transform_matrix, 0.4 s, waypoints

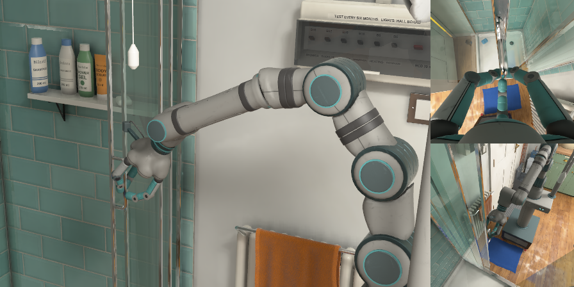R 732 -140 1040, 63 -7 -77, -46 -83 -31, 8, tips 0 -10 178, 10 5 179, -17 11 177. Camera -119 1173 1673, 39 -87 -31, -91 -42 3
matrix: 0.619 -0.463 0.635 0.732 -0.554 -0.830 -0.065 -0.140 0.557 -0.311 -0.770 1.040; gripper: 0.008; thumb: 0.000 -0.010 0.178; index: 0.010 0.005 0.179; middle: -0.017 0.011 0.177

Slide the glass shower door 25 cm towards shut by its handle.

matrix: 0.609 -0.451 0.652 0.734 -0.552 -0.832 -0.059 -0.063 0.569 -0.324 -0.756 1.040; gripper: 0.018; thumb: 0.000 0.014 0.162; index: -0.023 -0.012 0.150; middle: 0.013 -0.008 0.155
